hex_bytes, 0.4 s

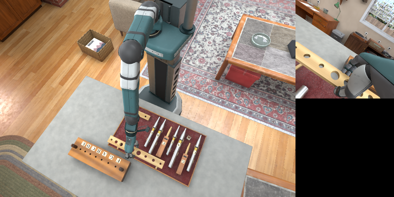R -131 1060 191, 16 98 -14, -45 -6 -89, 39, tips 15 18 124, 21 72 125, 4 73 125. Base. Camera 1154, -5 89 45, 100 5 0

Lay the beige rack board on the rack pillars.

7FF7FC7ED800800800BFB800800800800800800800800800800800800
